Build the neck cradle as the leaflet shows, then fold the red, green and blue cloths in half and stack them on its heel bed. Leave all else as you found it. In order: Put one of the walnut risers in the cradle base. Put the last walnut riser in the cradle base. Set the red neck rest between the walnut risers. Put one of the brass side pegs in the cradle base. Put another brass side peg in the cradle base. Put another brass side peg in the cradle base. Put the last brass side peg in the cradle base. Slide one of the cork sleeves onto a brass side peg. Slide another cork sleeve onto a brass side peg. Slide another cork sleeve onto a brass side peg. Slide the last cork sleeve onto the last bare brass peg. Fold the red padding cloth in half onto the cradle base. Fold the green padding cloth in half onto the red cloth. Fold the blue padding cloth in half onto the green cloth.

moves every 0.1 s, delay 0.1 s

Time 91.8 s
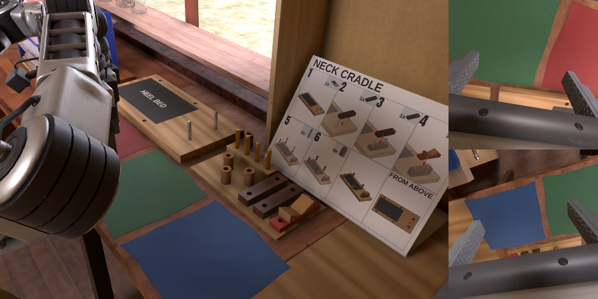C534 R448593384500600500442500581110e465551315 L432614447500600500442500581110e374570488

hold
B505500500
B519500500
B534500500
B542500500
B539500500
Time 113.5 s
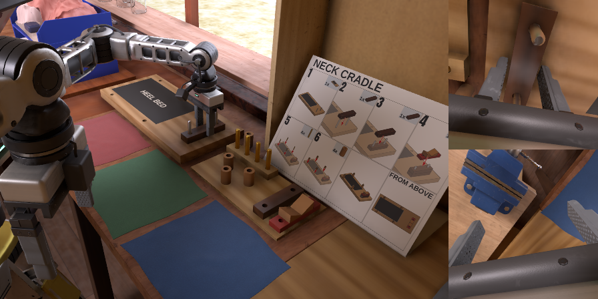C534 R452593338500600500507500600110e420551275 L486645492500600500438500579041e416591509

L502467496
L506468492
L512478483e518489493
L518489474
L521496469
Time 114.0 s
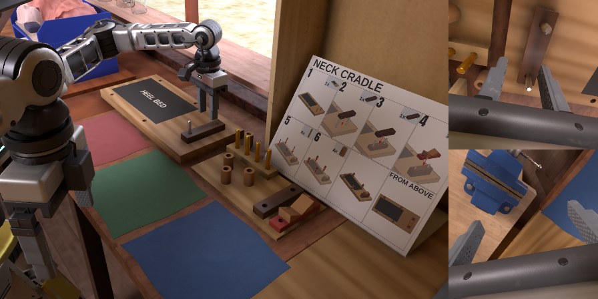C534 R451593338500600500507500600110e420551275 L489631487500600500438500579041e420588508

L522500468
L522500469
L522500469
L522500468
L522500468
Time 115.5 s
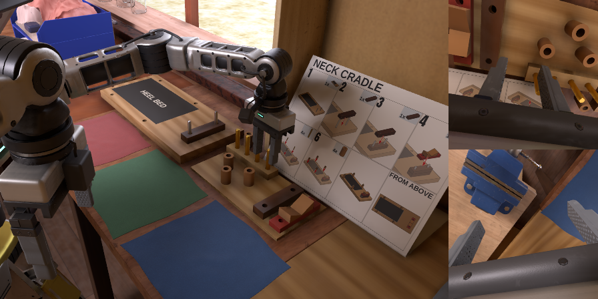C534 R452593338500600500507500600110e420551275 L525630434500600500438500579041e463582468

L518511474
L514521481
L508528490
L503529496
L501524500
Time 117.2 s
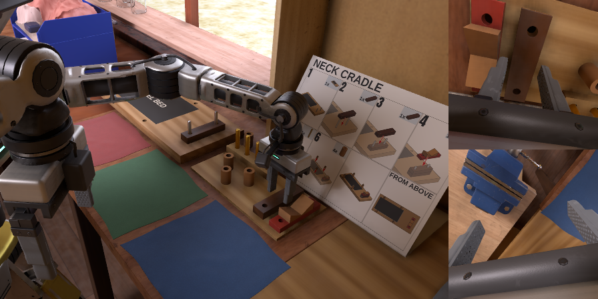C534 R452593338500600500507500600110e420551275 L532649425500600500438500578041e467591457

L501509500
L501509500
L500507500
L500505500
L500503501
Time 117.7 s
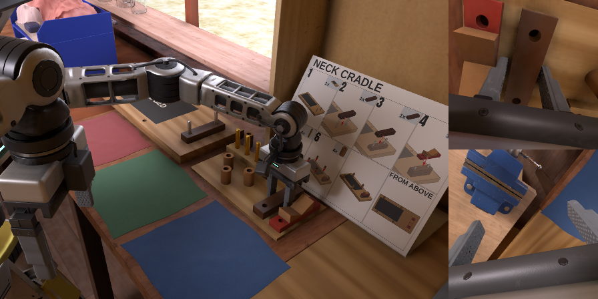C534 R452593338500600500507500600110e420551275 L532654425500600500438500578041e467592457

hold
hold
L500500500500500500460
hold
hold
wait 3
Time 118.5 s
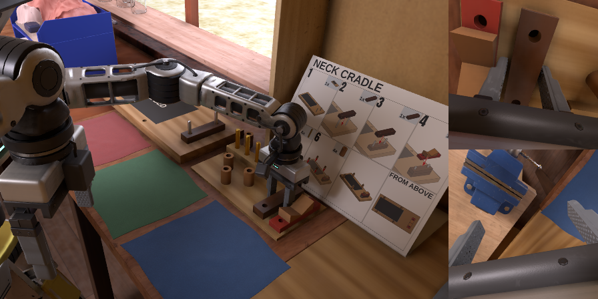C534 R452593338500600500507500600110e420551275 L532654425500600500438500578033e467593457

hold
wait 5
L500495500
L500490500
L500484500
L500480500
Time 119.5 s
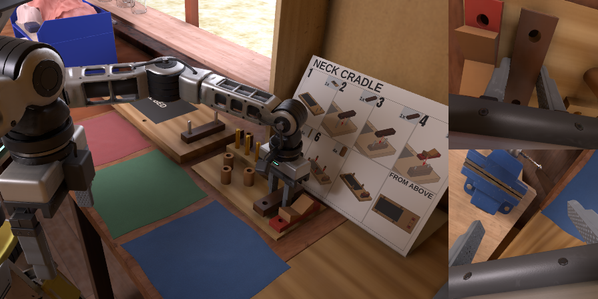C534 R452593338500600500507500600110e420551275 L532651425500600500438500578034e467591457

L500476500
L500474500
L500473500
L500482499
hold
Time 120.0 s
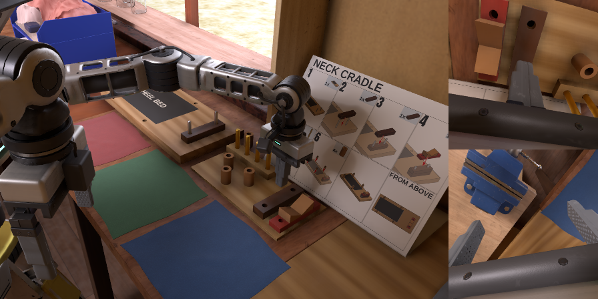C534 R451593338500600500507500600110e420551275 L532638425500600500437500578000e467585457

hold
L500501500500500500510
L500502500
L500505500500500500526
L500508501
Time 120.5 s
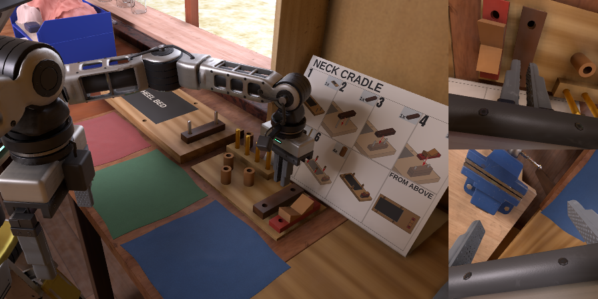C534 R452593338500600500507500600110e420551275 L532638425500600500438500578024e467585457

L500511501500500500512
L500513501
L500514500
L500514500
L500514500
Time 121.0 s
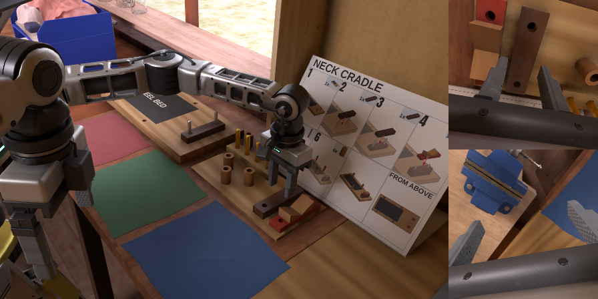C534 R452593338500600500507500600110e420551275 L532645425500600500438500578041e467588457

L500514500
L500513500
L500513500
L500511500
L500509500
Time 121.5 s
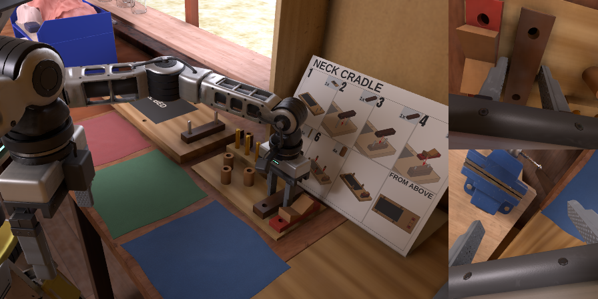C534 R452593338500600500507500600110e420551275 L532652425500600500438500578041e467592457

L500506500
L500504500
hold
hold
L500500500500500500460
hold
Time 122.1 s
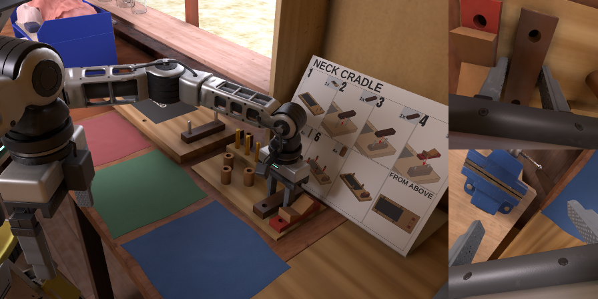C534 R452593338500600500507500600110e420551275 L532654425500600500438500578041e467593457

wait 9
L500500500
L500499500
L500498500
L500497500
L500497500
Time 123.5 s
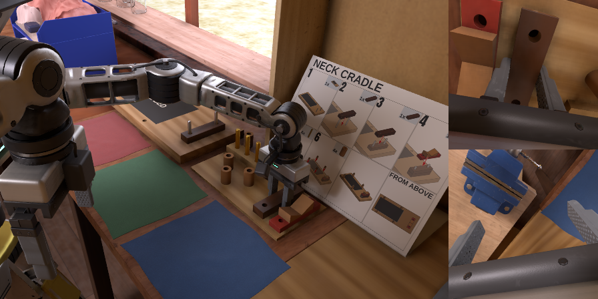C534 R452593338500600500507500600110e420551275 L532654425500600500438500578033e467593457

L501497500
hold
L500498499
hold
hold
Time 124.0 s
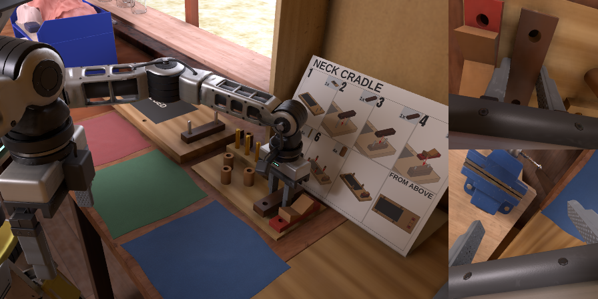C534 R452593338500600500507500600110e420551275 L532653425500600500438500578033e467592457

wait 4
L500499500
L500497500
L500496500
L500495500
L500494500
L500492500
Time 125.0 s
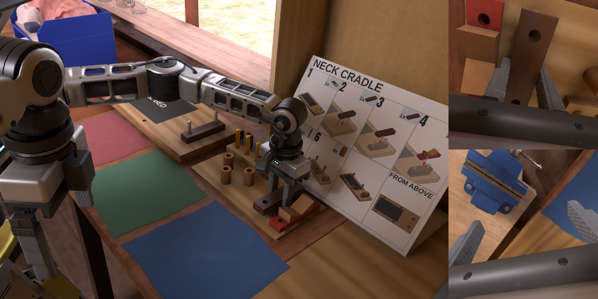C534 R452593338500600500507500600110e420551275 L532651425500600500438500578033e467591457

L500489500
L500486500
L500482500
L500478500
L500476500
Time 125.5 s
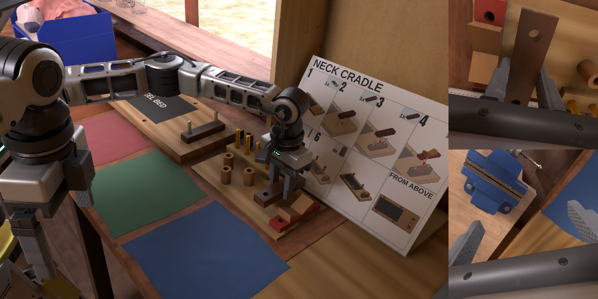C534 R452593338500600500507500600110e420551275 L532643425500600500438500578033e467587457

L499476500
L499476501
L498478503500500501500
L494483509
L490488515
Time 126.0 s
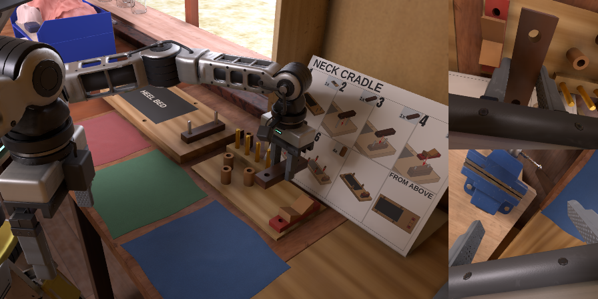C534 R452593338500600500507500600110e420551275 L531632426500600500438500578033e467583457

L487494519
L486498519
L486500519
L486500519
L486500520
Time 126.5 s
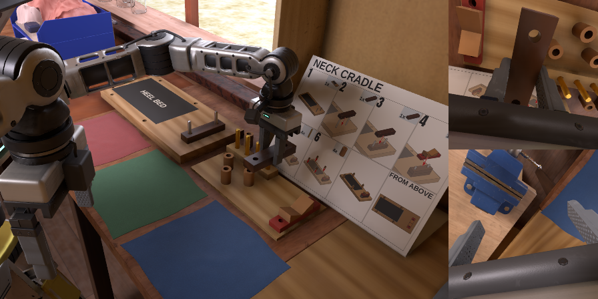C534 R452593338500600500507500600110e420551275 L525629435500600500438500578033e462581469

L486500520
L486500519
L486500519
L486500519
L486500520
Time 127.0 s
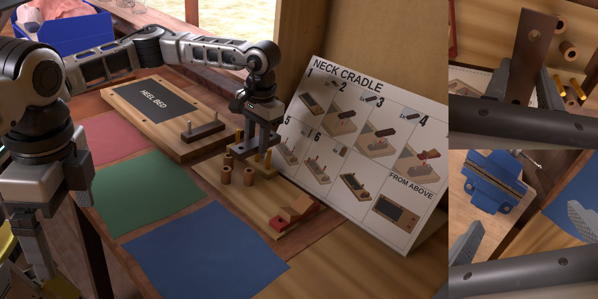C534 R452593338500600500507500600110e420551275 L517629447500600500438500578033e454582483

L486500520
L486500520
L486500519
L486500519
L486499519
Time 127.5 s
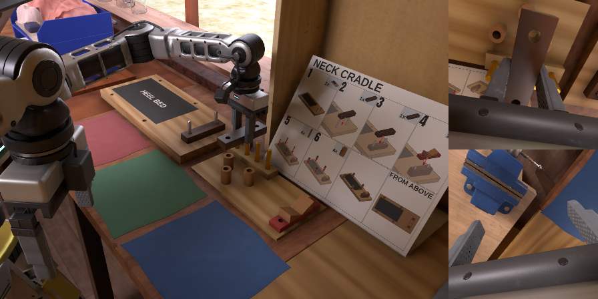C534 R452593338500600500507500600110e420551275 L510629456500600500438500578033e447583490

L486499520
L486500520
L487500519e482500513
L487500519e482499512
L486500519
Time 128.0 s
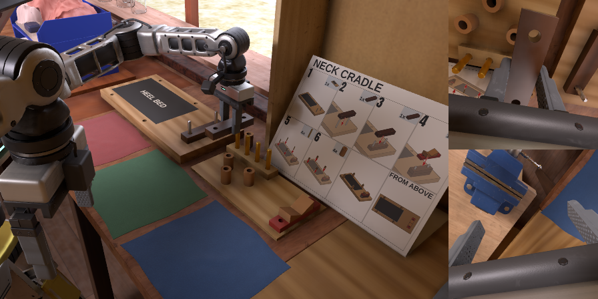C534 R452593338500600500507500600110e420551275 L502629468500600500438500578033e437584499

L486500520
L486500520
L486500520
L486500519
L486499519
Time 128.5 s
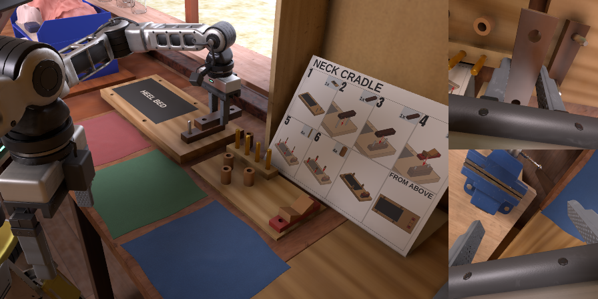C534 R452593338500600500507500600110e420551275 L495629479500600500438500578033e427586505

L486499519
L486500519
L487501519
L488503517
L490506514
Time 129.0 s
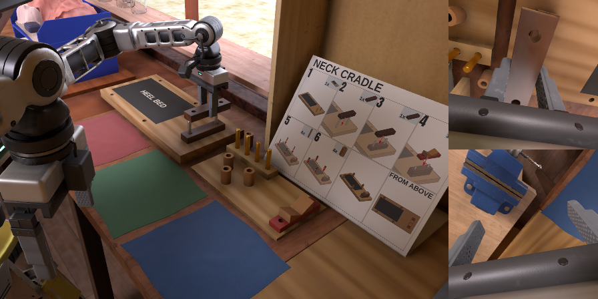C534 R452593338500600500507500600110e420551275 L487629489500600500438500578033e419588508

L494508508
L498509503
L500506500
hold
hold
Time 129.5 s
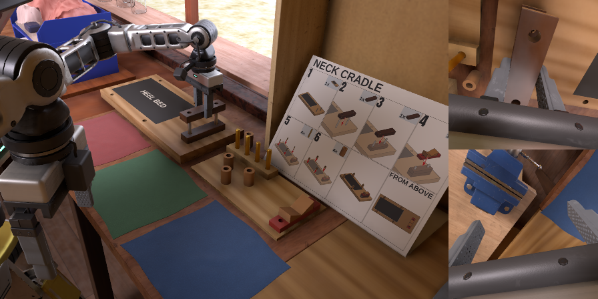C534 R452593338500600500507500600110e420551275 L485633492499600500438500578033e416589509

hold
L500501500500501499500
L500502499
L500504499
L501505500
L500506500
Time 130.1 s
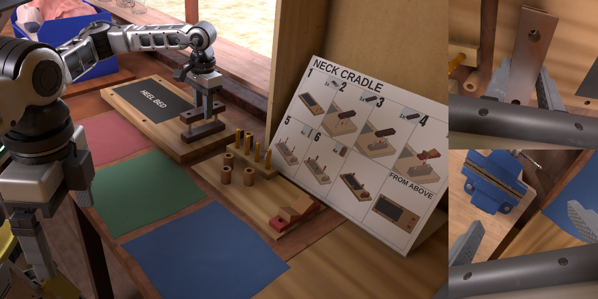C534 R452593338500600500507500600110e420551275 L485634492500600500438500579033e416589509

L500506500
L500507500
L501506500
L500506500
L501506500
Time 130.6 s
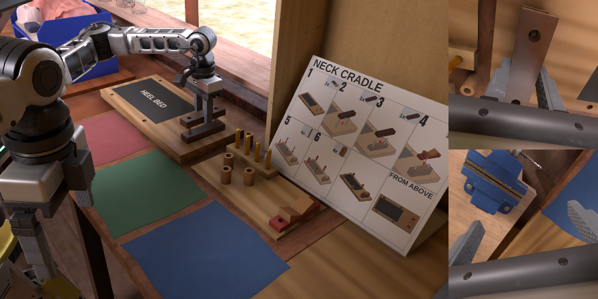C534 R452593338500600500507500600110e420551275 L485637492500600500438500579033e416590509

L501506500
L500506500
L500506500
L501506500
L501505500
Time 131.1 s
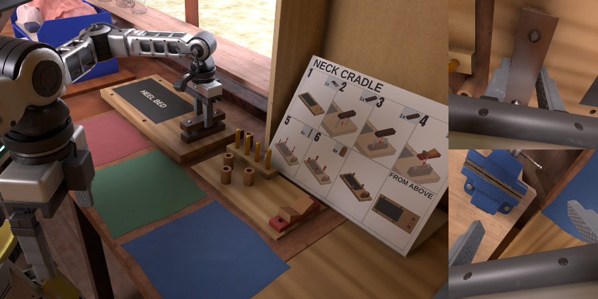C534 R452593338500600500507500600110e420551275 L485640492500600500438500579033e415590510

L501505500
L501506500
L501506500
L501505500
L501503500
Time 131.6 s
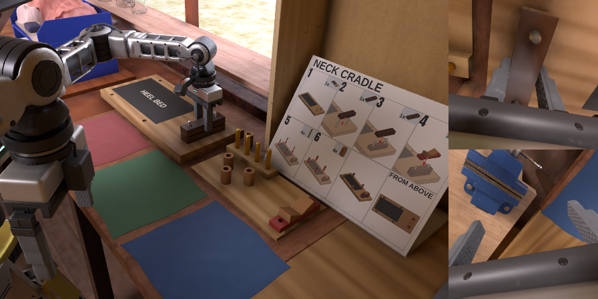C534 R451593338500600500507500600110e420551275 L485643492500600500438500579033e415591510

hold
hold
L501501500500500500513
hold
hold
hold
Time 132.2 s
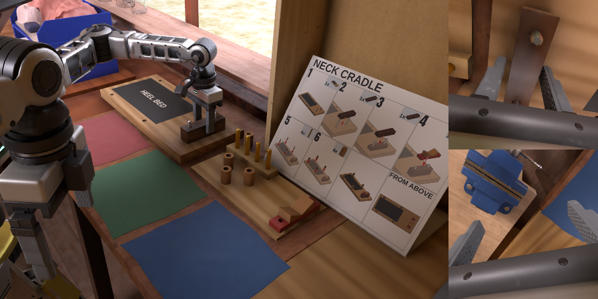C534 R452593338500600500507500600110e420551275 L485644492500600500438500578046e416591509

L499500500
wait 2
L500493500
L500485500
L501477499
L502472497
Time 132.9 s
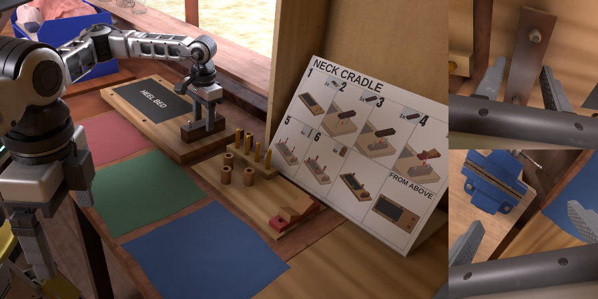C534 R452593338500600500507500600110e420551275 L485641492500600500438500578046e415591510

L508474489
L515480479
L521489472500500500500e525489490
L523497468
L523500467
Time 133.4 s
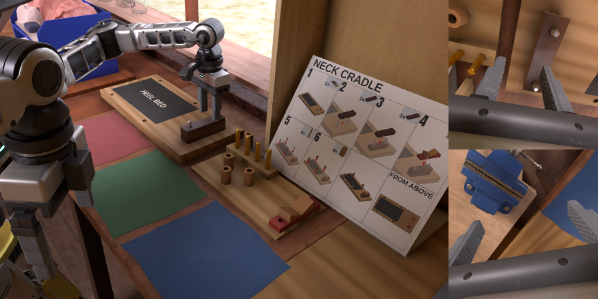C534 R452593338500600500507500600110e420551275 L491630484500600500438500579046e424587507

L523501467
L524501467
L524500467
L524500467
L523500467
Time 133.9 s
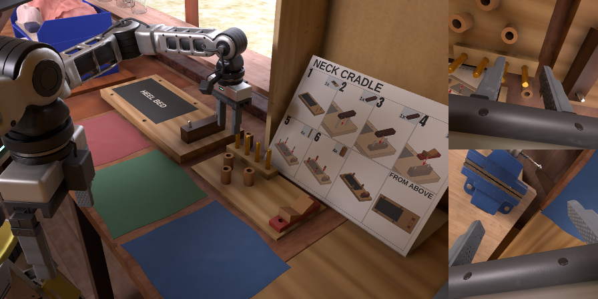C534 R452593338500600500507500600110e420551275 L504630466500600500438500578046e439584497

L523500467
L524500468
L524500468
L524501467
L524500467
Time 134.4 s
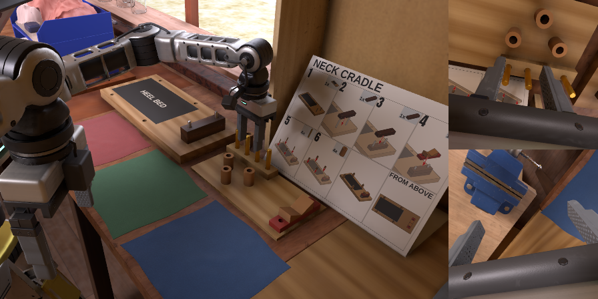C534 R452593338500600500507500600110e420551275 L516630448500600500438500578046e454582483

L523500468
L523500468
L524501467
L524500467
L523500468
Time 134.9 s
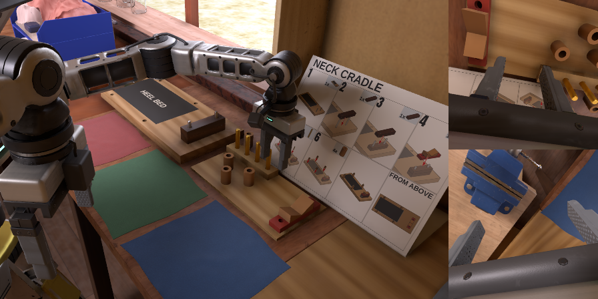C534 R452593338500600500507500600110e420551275 L529630430500600500438500578046e465582463

L520503473
L517507478
L514510482
L509518488
L505526494
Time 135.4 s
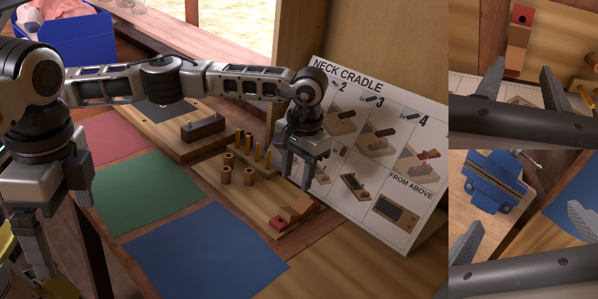C534 R452593338500600500507500600110e420551275 L539633416500600500438500579046e469584435

L502525499
L501518500
L501509501
hold
L500500500
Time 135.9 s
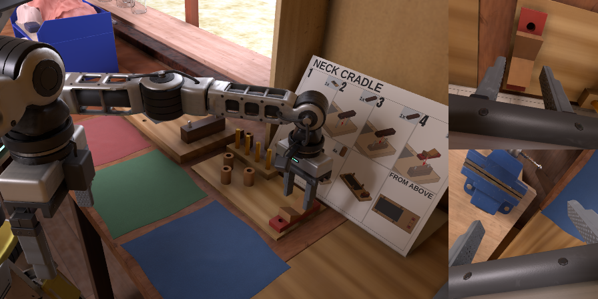C534 R452593338500600500507500600110e420551275 L540643415500600500438500578046e470590432

hold
hold
L500503500
L500506500
L500509500
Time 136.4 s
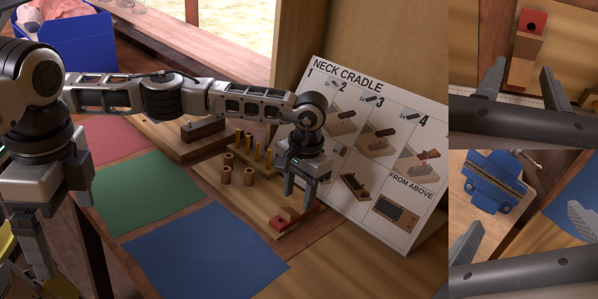C534 R452593338500600500507500600110e420551275 L540644415500600500438500578046e470590433

L500511500500499500500
L501514501
L501515501
L500514500
L500512500
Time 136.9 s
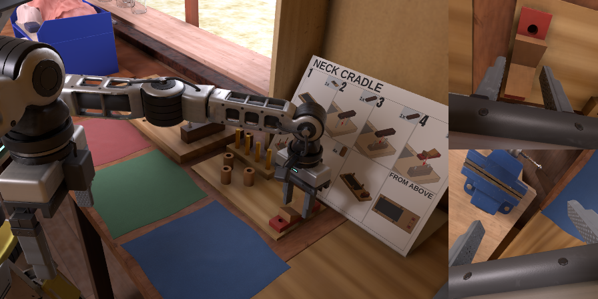C534 R452593338500600500507500600110e420551275 L540651415500600500437500578046e470594432

L500510501
L500507500
L501504501
hold
hold
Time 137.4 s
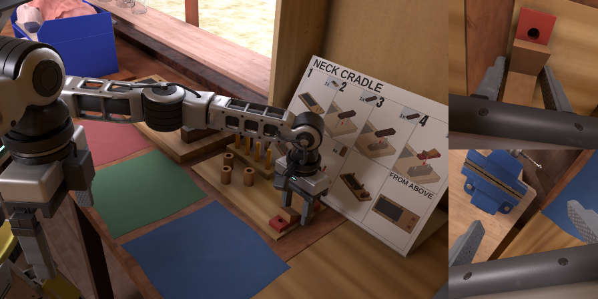C534 R451593338500600500507500600110e420551275 L540654415500600500437500578046e469596431

hold
L500500500500500500460
L500500500500500500460
L501500499500500500462
hold
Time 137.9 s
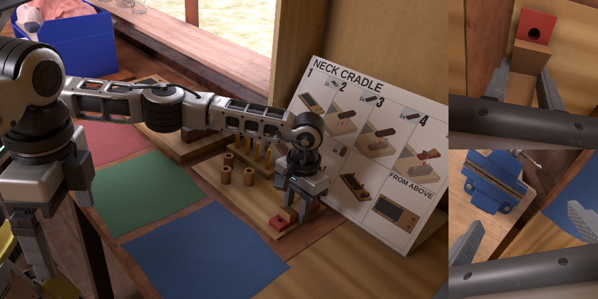C534 R452593338500600500507500600110e420551275 L540654415500600500437500578033e469596431

L500500499
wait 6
L500499500
L500498500
L500497500
L500497500
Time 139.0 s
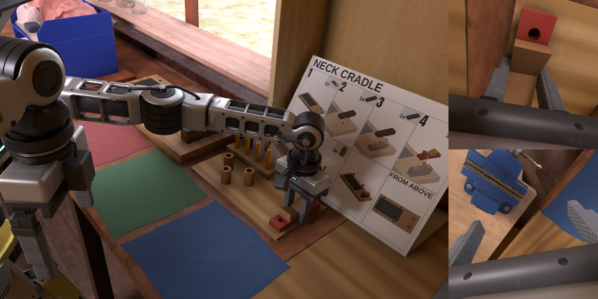C534 R452593338500600500507500600110e420551275 L540654415500600500437500578033e469596429

L500497500
L500497500
L500496500
L500495500
L500494500
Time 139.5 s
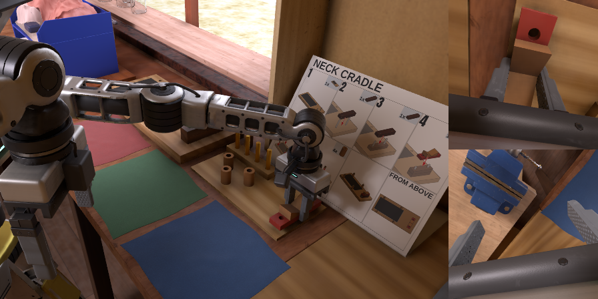C534 R452593338500600500507500600110e420551275 L540652415500600500437500578033e469595429

L500493500
L500490500
L499481500
L499473500
L499471501
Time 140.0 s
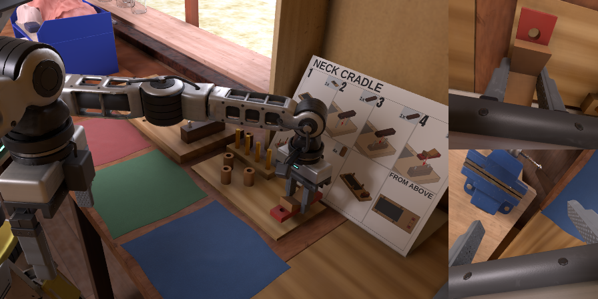C534 R452593338500600500507500600110e420551275 L540645415500600500437500578033e469592431

L500472500
L499474501
L498476502
L496482508
L492490512e499488547
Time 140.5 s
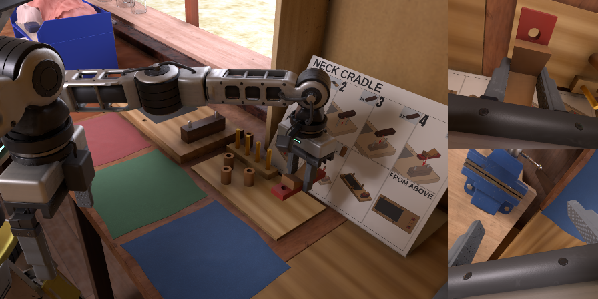C534 R452593338500600500507500600110e420551275 L539631416500600500437500578033e469584428

L489495516e497489549
L486498518
L485499519
L484500521
L484500521
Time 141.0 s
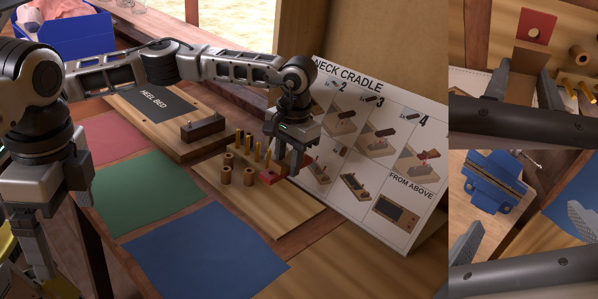C534 R452593338500600500507500600110e420551275 L533629425500600500437500578033e467580452

L484500521
L485500521
L485500521
L485500521
L484500521
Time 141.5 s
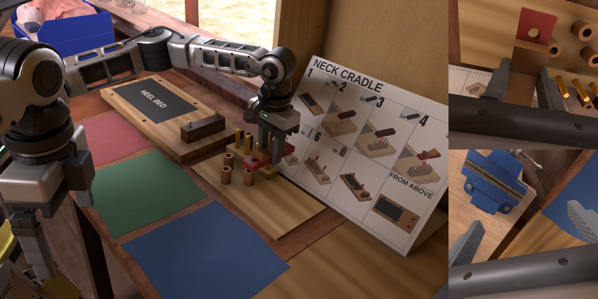C534 R452593338500600500507500600110e420551275 L525629437500600500437500578033e462579469

L484500521
L485500521
L485500521
L485499521
L484499521
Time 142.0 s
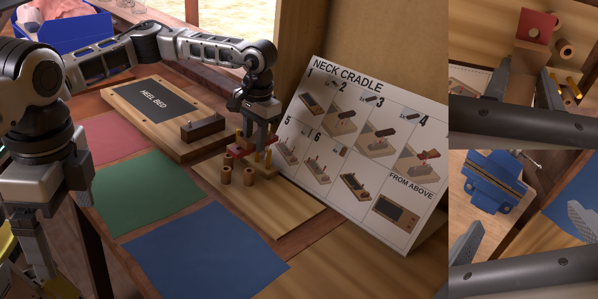C534 R452593338500600500507500600110e420551275 L516629448500600500437500578033e454580482

L484500521
L485500521
L485500521
L485500521
L485500521e482499515
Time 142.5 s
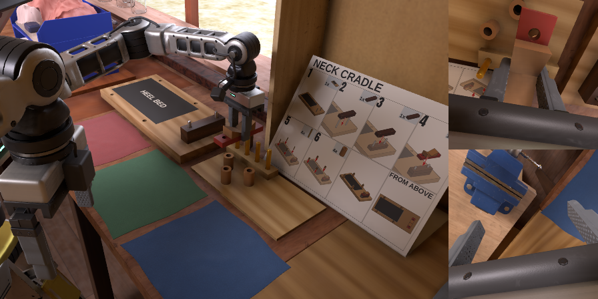C534 R452593338500600500507500600110e420551275 L507629461500600500437500578033e443581494

L485500521
L485500520
L485500521
L484499521
L484500521
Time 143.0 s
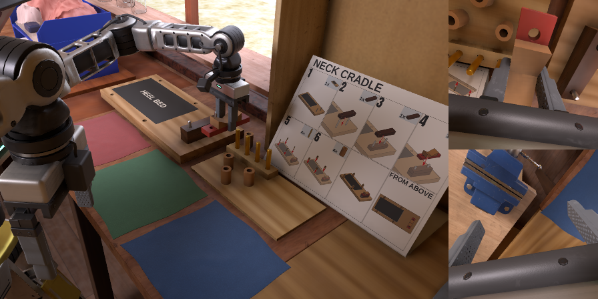C534 R452593338500600500507500600110e420551275 L500629471500600500437500578033e436582500

L485500521
L485500521
L485500521
L484500521
L485500521
